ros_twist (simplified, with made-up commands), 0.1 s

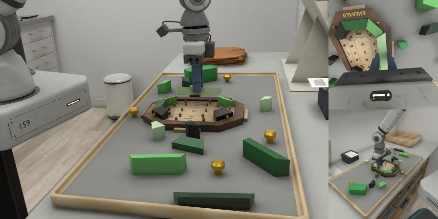R 453 284 72, 0 0 -100, -28 96 0, 21. Camera 832 -497 340, -50 79 -35, 86 51 -7

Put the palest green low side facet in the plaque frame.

twist: {linear: {x: 0.006, y: -0.016, z: -0.038}, angular: {x: 0.00, y: 0.00, z: 0.00}}
gripper: {position: 0.000}
